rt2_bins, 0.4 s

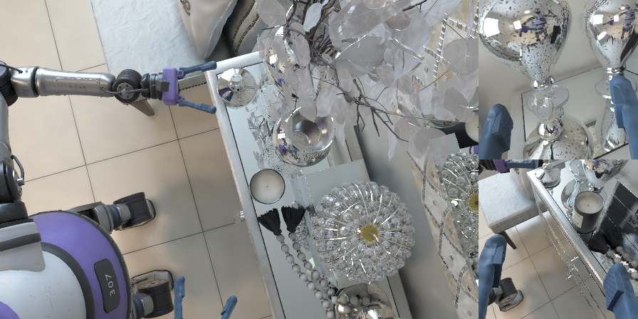R 397 -55 303, 34 67 -65, 76 -61 -23, 100. L 522 397 130, 96 -28 -5, -27 -96 3, 100. Camera 516 115 1175, 2 8 -100, 96 -27 0

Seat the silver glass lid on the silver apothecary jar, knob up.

0 128 128 128 128 128 128 0 127 144 106 134 130 149 0
